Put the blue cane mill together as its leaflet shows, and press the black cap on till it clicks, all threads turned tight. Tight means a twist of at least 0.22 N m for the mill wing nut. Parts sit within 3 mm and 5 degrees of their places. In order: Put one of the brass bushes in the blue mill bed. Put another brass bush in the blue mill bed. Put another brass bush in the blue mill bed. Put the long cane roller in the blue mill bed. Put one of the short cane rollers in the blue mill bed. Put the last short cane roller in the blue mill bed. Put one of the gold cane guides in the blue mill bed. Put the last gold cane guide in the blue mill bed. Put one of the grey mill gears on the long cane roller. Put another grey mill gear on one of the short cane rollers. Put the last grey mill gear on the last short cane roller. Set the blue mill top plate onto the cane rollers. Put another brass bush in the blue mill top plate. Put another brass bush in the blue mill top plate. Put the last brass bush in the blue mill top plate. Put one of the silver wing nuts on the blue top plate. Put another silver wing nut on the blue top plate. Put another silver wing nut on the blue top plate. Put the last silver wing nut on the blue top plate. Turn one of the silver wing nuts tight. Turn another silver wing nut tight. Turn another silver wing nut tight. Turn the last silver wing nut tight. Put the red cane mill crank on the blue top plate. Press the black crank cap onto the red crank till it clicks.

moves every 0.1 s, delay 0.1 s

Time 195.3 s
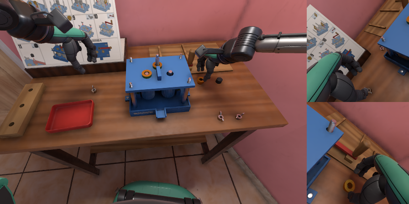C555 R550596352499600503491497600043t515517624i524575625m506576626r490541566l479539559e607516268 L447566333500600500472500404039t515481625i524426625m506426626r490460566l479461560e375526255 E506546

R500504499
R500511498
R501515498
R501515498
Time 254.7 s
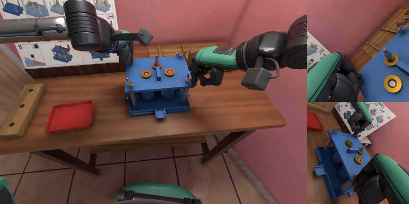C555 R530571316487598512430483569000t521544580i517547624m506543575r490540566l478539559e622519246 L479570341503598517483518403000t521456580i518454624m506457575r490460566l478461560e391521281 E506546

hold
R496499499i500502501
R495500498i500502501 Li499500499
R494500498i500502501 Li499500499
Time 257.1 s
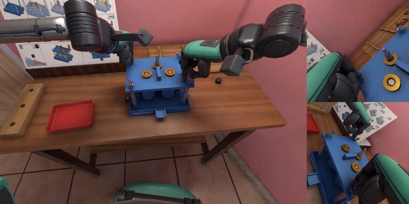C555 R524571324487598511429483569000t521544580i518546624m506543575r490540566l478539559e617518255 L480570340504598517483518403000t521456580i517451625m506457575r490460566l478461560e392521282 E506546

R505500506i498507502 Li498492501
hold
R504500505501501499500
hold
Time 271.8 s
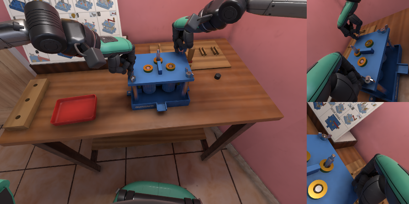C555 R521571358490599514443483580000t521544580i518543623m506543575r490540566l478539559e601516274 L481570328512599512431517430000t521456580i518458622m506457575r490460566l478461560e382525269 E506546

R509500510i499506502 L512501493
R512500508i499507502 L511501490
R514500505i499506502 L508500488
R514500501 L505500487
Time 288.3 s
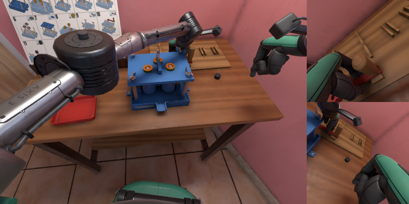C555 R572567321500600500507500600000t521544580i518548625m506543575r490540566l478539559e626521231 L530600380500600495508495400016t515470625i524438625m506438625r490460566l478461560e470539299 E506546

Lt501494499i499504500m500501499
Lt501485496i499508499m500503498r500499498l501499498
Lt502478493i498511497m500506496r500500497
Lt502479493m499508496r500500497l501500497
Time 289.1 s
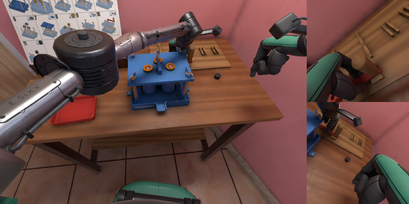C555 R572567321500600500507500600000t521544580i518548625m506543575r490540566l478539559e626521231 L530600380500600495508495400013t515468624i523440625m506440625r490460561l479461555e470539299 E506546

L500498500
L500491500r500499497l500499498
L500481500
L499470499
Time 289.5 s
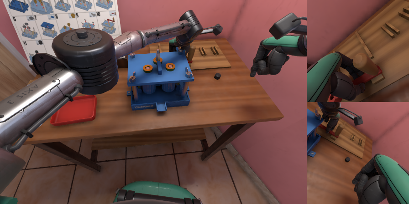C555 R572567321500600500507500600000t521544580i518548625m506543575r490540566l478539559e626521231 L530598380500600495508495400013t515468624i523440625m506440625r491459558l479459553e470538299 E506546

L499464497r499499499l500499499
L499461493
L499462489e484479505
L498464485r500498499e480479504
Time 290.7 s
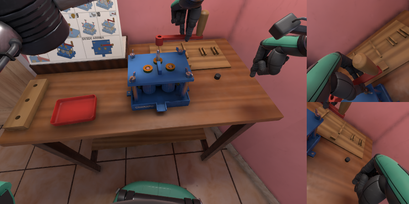C555 R572567321500600500507500600000t521544580i518548625m506543575r490540566l478539559e626521231 L527558361500600495509495401013t515468624i523440625m506440625r490457556l478458551e451519304 E506546

L496480469
L496492474
L498503482
L499506490
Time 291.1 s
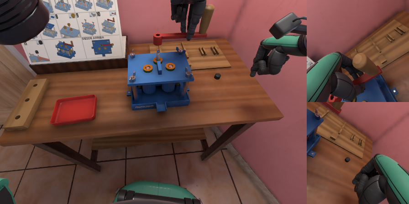C555 R572567321500600500507500600000t521544580i518548625m506543575r490540566l478539559e626521231 L525552349500600495509495401013t515468624i523440625m506440625r490457556l478458551e446514303 E506546

hold
hold
L500500500
hold
hold
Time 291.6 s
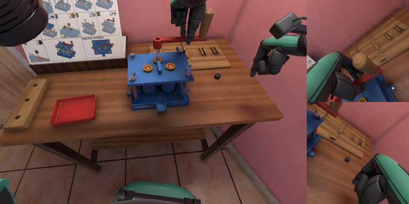C555 R572567321500600500507500600000t521544580i518548625m506543575r490540566l478539559e626521231 L525553348500600495509495401013t515468624i523440625m506440625r490457556l478458551e445514303 E506546

L501502501501499499500
L501505502503499498500
L501508502
L500510501
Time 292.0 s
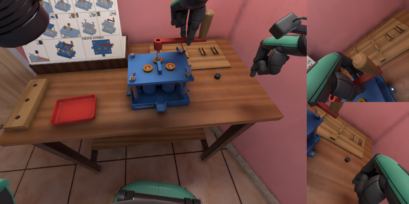C555 R572567321500600500507500600000t521544580i518548625m506543575r490540566l478539559e626521231 L526555348501600496510496401013t515468624i523440625m506440625r490457556l478458551e445515303 E506546

L500515500
L500520500500499500500
L500520500i498512496m500508497
L500516499
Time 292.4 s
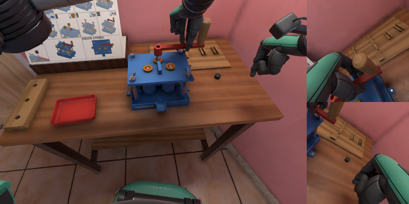C555 R572567321500600500507500600000t521544580i518548625m506543575r490540566l478539559e626521231 L526561349502600497510497401013t515468624i523440625m506440625r490457556l478458551e444518304 E506546

L500509499
hold
hold
hold
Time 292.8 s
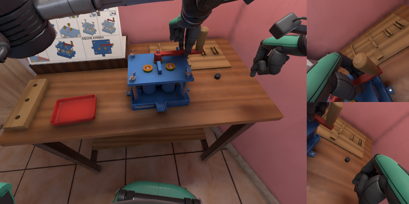C555 R572567321500600500507500600000t521544580i518548625m506543575r490540566l478539559e626521231 L526566349502600497511497401013t515468624i523440626m506440625r490457556l478458551e444521304 E506546

hold
L500500500t501485496i499509497m500506498
Lt500495499i500503499m500502499
Lt500501500i500499500m500499500
hold
Lt500501500i499498500m500498500
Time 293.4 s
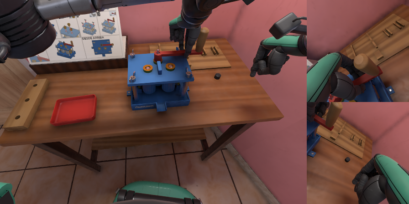C555 R572567321500600500507500600000t521544580i518548625m506543575r490540566l478539559e626521231 L526566349502600497511497401015t514469625i524439626m507439625r490457556l478458551e444521304 E506546

Lt500502500i500498500m500498500
Lt500505500i500494500m500495500r500501501l500501501
Lt501504500r500500503l500502504
Lt501502500r500501504l500501503
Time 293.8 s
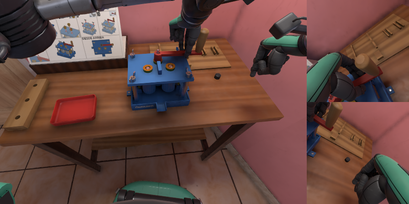C555 R572567321500600500507500600000t521544580i518548625m506543575r490540566l478539559e626521231 L526566349502600497511497401021t514472625i523436626m507436625r490457556l478459552e444521304 E506546

Lr500503504l501502503
L499498500r500502505l501501504
L499488500r500500504l501501504
R500499502 L498477499500501500500r500499503l500499503e498487498
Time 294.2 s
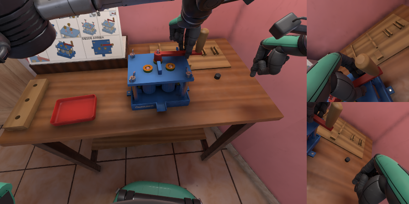C555 R572567321500600500507500600000t521544580i518548625m506543575r490540566l478539559e626521231 L526565349502600497511497401026t515474625i523433626m507433625r490460562l479461556e444521304 E506546

R500494512 L488470497500503500500r500500502l500500502
R499489524501499500500 L475470495500504500500
R497487535 L459479493500506500500r500501501
R497487539501499500500 L448490491500507500500
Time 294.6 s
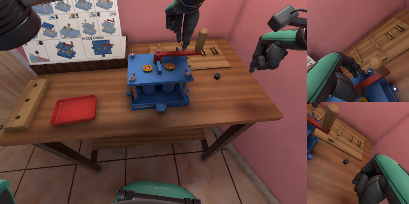C555 R572565326500600500507500600000t521544580i518548625m506543575r490540566l478539559e625519235 L521555348502600498507497400026t515474625i523432626m507433625r490459565l479461560e438516303 E506546

R498487535 L443499491501508501500r500500501e440504485
R499489526 L443503490501508501500e441506480
R500493513502500500500 L443506489500508501500e443508475
R500496504e498496501 L444508488500507500500e445509469
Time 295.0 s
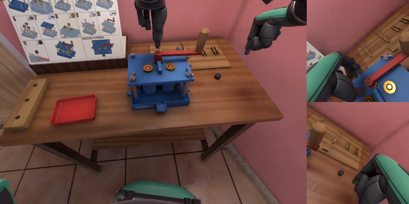C555 R572561338500600500506500600000t521544580i518548625m506543575r490540566l478539559e622514245 L502553344501600499498499400026t515474625i523432626m507433625r490460566l479461560e416517297 E506546

L444510489500507500500
L444511489500507501500
L444513490500507501500
L445513490500507500500
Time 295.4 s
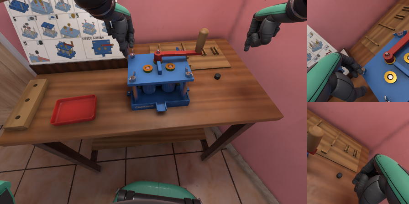C555 R572560341500600502506498600000t521544580i518548625m506543575r490540566l478539559e621513246 L476557340501600500486500401026t515474625i523432626m507433625r490460566l479461560e394522284 E506546

R501500500 L448514490500507500500
L452513490500507500500
L461513492500506501500
L471511495500505501500
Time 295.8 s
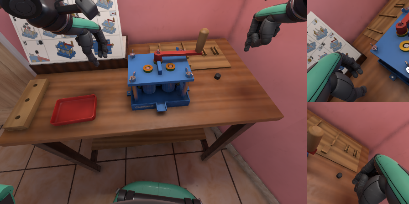C555 R572560341500600502506498600000t521544580i518548625m506543575r490540566l478539559e621513246 L457562336500600500478500403026t515474625i523432626m507433625r490460566l479461560e379527264 E506546

R500500500 L484507497
hold
L500500500500500500500
hold
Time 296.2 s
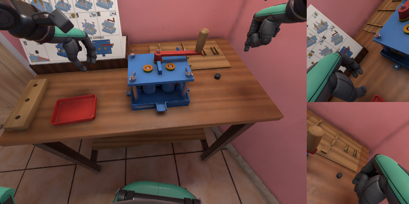C555 R572560341500600502506498600000t521544580i518548625m506543575r490540566l478539559e621513246 L447566334500600500472500404026t515474625i523432626m507433625r490460566l479461560e376528256 E506546

hold
Rt500501508i499508502m500500504
Rt498493527i500526504m499502520
Rt496470542i501545502m498523541
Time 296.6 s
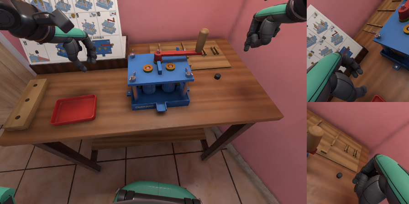C555 R572560341500600502506498600000t521544585i517553626m506543578r490540566l478539559e621513246 L447566334500600500472500404026t515474625i523432626m507433625r490460566l479461560e376528256 E506546

Rt495447533i504542499m500555544l501500500
Rt496453515i506527497m501553527
Ri505515496m502535508
Rt500490498m501516500
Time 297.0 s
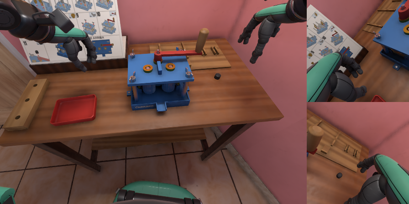C555 R572560341500600502506498600089t515494625i522599626m506595626r490540566l478539560e621513246 L447566334500600500472500404026t515474625i523432626m507433625r490460566l479461560e376528256 E506546

Rt500496499m500508499
hold
R500502500t500504501i501499500m500498499
R500513504t500509501i501494500m500492500
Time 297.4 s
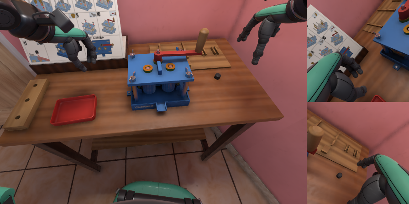C555 R572560341500600502506498600096t515488623i523602625m506606625r490540566l479539560e621513246 L447566334500600500472500404026t515474625i523432626m507433625r490460566l479461560e376528256 E506546

R500526509t500511501i500491500m500488500
R500537518500499500500t500513500i500493499m500487500
R500541527t500512500i500492499m500488500
R499543532501499500500t500512500i500490500m500488500e487507527
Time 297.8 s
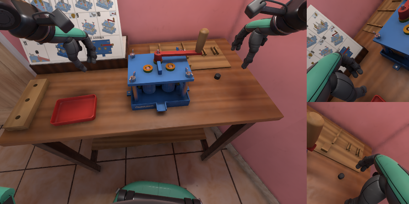C555 R572571346500600502505498600074t515503624i523592626m506591625r490540566l479539560e620516249 L447566334500600500472500404026t515474625i523432626m507433625r490460566l479461560e376528256 E506546

R499543533t500513500i500489500m500488500e485508528
R499541528t500512500i500489500m500488500e486511525
R500540521502500500500t500509500i500489500m500494500e489513519
R500535513t500502500i500498500e492511513
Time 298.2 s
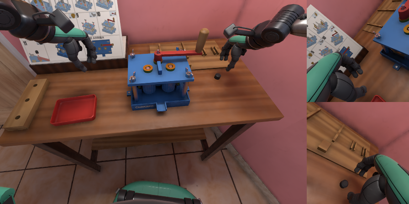C555 R572588358500600502504498600044t515518624i524578626m506576625r490540566l479539560e614519260 L447566334500600500472500404026t515474625i523432626m507433625r490460566l479461560e376528256 E506546

R500527507t500499500i500498500m500498500
R500516502t500499500i500498500m501500500
Rt500504499i500495499m500498499r500500499
Rt500502500i500498500m500498500r500499500
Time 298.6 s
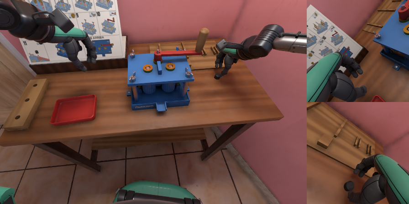C555 R572598361500600503504497600041t515519624i524573626m506575625r490540566l479539559e612523265 L447566334500600500472500404026t515474625i523432626m507433625r490460566l479461560e376528256 E506546

Rt500502500i500499500m500499500r500499500
R500501500i500501500r500500501
R501508499t500503500i500498500m500499500r500501500
R502516499t499500500i500501500
R502518499
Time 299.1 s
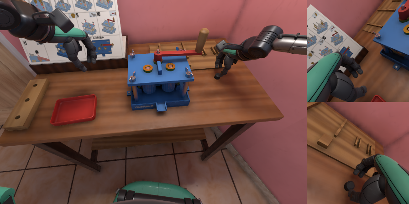C555 R572598361500600504504496600037t515521624i524572625m506573625r490540566l479539560e612524265 L447566334500600500472500404026t515474625i523432626m507433625r490460566l479461560e376528256 E506546

R501515499t500502500i500497500m500498500
R501510499t500505500i500495500m500496500
R500506500i500495500m500496500
Rt500504500i500495500m500496500
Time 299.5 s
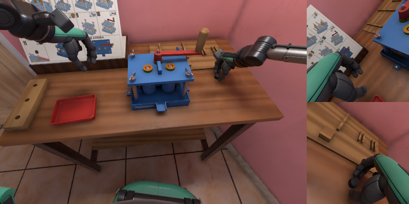C555 R572606360500600503504496600031t515524624i524569625m506571625r490541566l479539559e611526265 L447566334500600500472500404026t515474625i523432626m507433625r490460566l479461560e376528256 E506546

Rt500504500i500495500m500496500
Rt500504500i500495500m500496500
Rt500504500i500495500m500496500
Rt500499500i500499500m500496500
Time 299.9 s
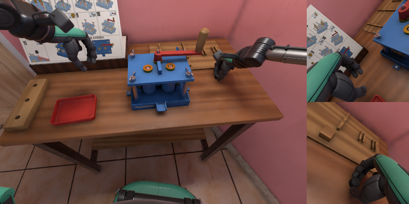C555 R572606360500600504504496600022t515528624i524564626m506566625r490541566l479539559e611527266 L447566334500600500472500404026t515474625i523432626m507433625r490460566l479461560e376528256 E506546

Rm500496501
Rt500505499i500496499m500499500
Rt501513497i499493498m500498498r500500498l500501498
Rr500500497l501500497
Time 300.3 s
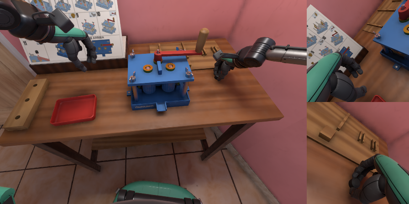C555 R572606360500600504504496600020t515527625i524563626m506562626r490541566l479539559e611527266 L447566334500600500472500404026t515474625i523432626m507433625r490460566l479461560e376528256 E506546

Rt502513497i499494498m500496498r500500497l501501497
R500498500i499493498m500495498r500500497l501501497
R500489499t502513497r500500497
R500478499t502513496i498492498r500500497l500500498
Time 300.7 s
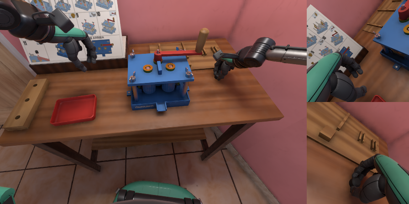C555 R572606360500600504504496600017t515530624i524562626m506563625r490540563l479540556e611527265 L447566334500600500472500404026t515474625i523432626m507433625r490460566l479461560e376528256 E506546

R500465500r500500497l500500498
R500455500e504481492
R500447500r500501497l500501498e503478492
R500444499i499491497m499494498l500501498e502479493
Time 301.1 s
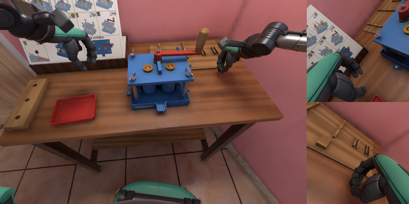C555 R572596360500600504504496600017t515531624i524562626m507563625r490540559l479540554e613522263 L447566334500600500472500404026t515474625i523432626m507433625r490460566l479461560e376528256 E506546

R499443499499499500500t502515496i499490497m499493498e501482494
R499443500t502516495m500493497r499501499l500501499e499484495
R500442501e498482496
R498444499r499501499e497483497
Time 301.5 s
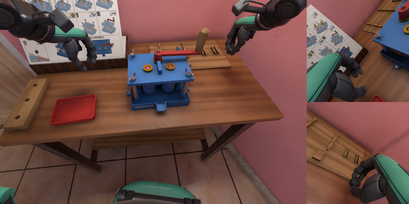C555 R572570360500600504504496600016t515531624i525561626m506562625r490541557l478541551e614514260 L447566334500600500472500404026t515474625i523432626m507433625r490460566l479461560e376528256 E506546

R490446497500499500500t503514496i498492497m500495498r500501499e494480499
R480452495t502511497i498493498m500496499
R465462493500498500500
R454475490500497500500
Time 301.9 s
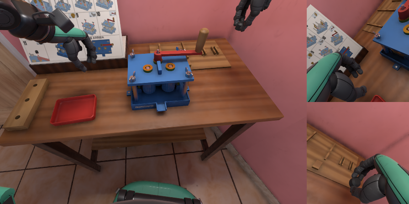C555 R568548359500600504503496600016t515531624i525561626m507563625r490543556l478542551e611507260 L447566334500600500472500404026t515474625i523432626m507433625r490460566l479461560e375528256 E506546

R447485489500497500500t502511497i498492497
R445490488499497500500t502512497m499495498e480485514
R444495488499497500500t502513496i498491497e478486515
R445498488500497500500t503514496m500494497e476486515
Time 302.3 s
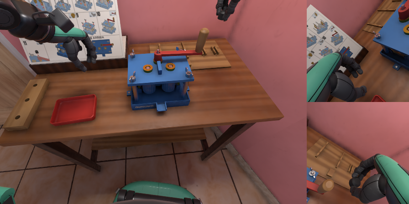C555 R548541355500600504499496600017t515530624i524562626m506563625r490543556l478542551e605501265 L447566334500600500472500404026t515474625i523432626m507433625r490460566l479461560e376528256 E506546

R444503488500497500500t503515496
R445505488500497500500i498490497
R446510488500497500500
R448514489500497500500e470494516
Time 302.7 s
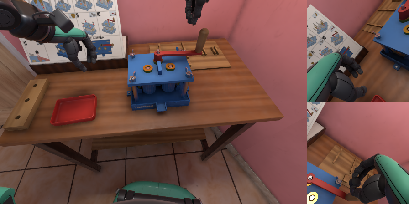C555 R525541351500600503495497600016t516531624i524562626m506562624r490543556l478542551e594497271 L447566334500600500472500404026t515474625i523432626m507433625r490460566l479461560e376528256 E506546

R454522490
R463527492500498501500
R478530495
R491528498t502516495
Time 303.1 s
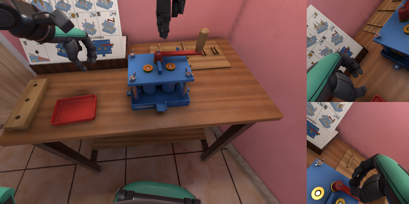C555 R506550347500600503491497600016t515530624i524561626m506562624r490543556l478542551e583496278 L447566334500600500472500404026t515474625i523432626m507433625r490460566l479461560e376528256 E506546

R499517499
R500506499
hold
hold
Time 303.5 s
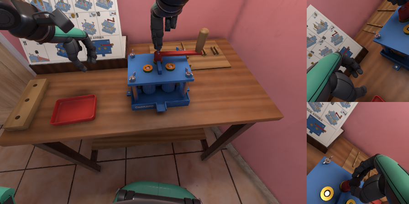C555 R504557346499600503491497600016t515531624i524561626m506562624r490543556l478542551e582499280 L447566334500600500472500404026t515474625i523432626m507433625r490460566l479461560e375528256 E506546

R501503501t502522492i498487495m499492497
R501507502t502523492i497486495m499491497
R501509501
R500508500t504523492i497486495m500491496
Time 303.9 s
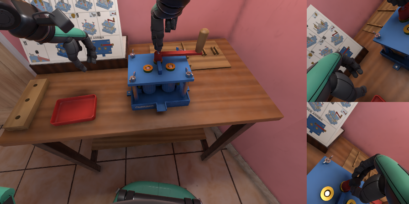C555 R504559347499600503491496599015t514531624i524561625m506562624r490543556l478542551e582500280 L447566334500600500472500404026t515474625i523432626m507433625r490460566l479461560e376528256 E506546

R500508499t504520494i498488496m500492497
R500508500t503517495i498489497m500494498
R500507500
R500506500i498489496
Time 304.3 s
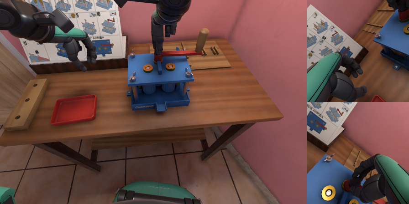C555 R504562347499600503491497600016t515531624i524562626m506562625r490543556l478542551e582501281 L447566334500600500472500404026t515474625i523432626m507433625r490460566l479461560e376528256 E506546

R500508499t503519493i498488495m500493497e500500500
R500510500t503522492i498487495m500491496e498500501
R500509500t504524491i498485495
Ri498486495
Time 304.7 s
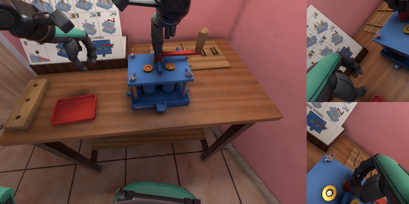C555 R504563347499600504491496599015t515531624i524561625m505561624r490543556l478542551e582501281 L447566334500600500472500404026t515474625i523432626m507433625r490460566l479461560e376528256 E506546

hold
Rt503524491
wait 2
R501505500
R501502500
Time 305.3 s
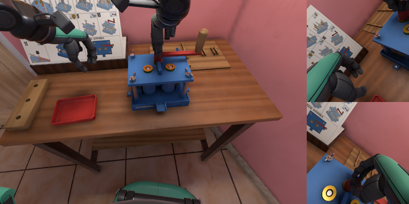C555 R504563347499600504491495599015t515531624i524561625m505561624r490543556l478542551e582501282 L447566334500600500472500404026t515474625i523432626m507433625r490460566l479461560e376528256 E506546

R500500500
R500497500
hold
hold
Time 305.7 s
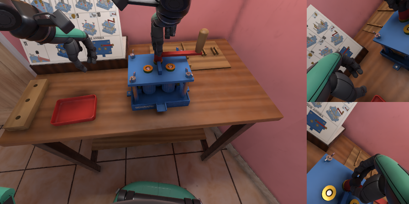C555 R504563347499600503491497600015t515531624i524561625m505562624r490543556l478542551e582501281 L447566334500600500472500404026t515474625i523432626m507433625r490460566l479461560e376528256 E506546

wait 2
Rt502516495i498490497m500494498
Rt501504499i499498499m500499499
Rt500499500i500501500m500501500
Rt500499500i500501500m500501500
Rt500499500i500502500m500502500
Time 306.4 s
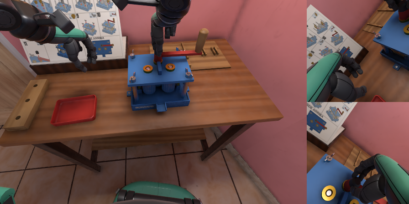C555 R504563347499600504491496599018t514530624i525562625m505563625r490543556l478542551e582501281 L447566334500600500472500404026t515474625i523432626m507433625r490460566l479461560e376528256 E506546

Rt500498500i500502500m500502500
Rt500494500i500508500m500507500r500499502l500499501
Rt501493500i499508500m500507501r500497503l500500503
Rt501496500i499505500r500498506l500499503
